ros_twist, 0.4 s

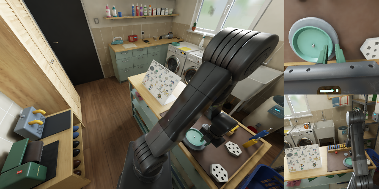R 216 -343 71, 0 0 -100, -80 -60 0, 18. Base. Camera -87 9 712, 73 10 -68, 13 -99 0

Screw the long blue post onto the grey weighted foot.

twist: {linear: {x: 0.036, y: -0.150, z: 0.147}, angular: {x: 0.00, y: -0.01, z: 1.32}}
gripper: {position: 0.046}
cmd_vel: {linear: {x: 0.000, y: 0.000}, angular: {z: 0.000}}
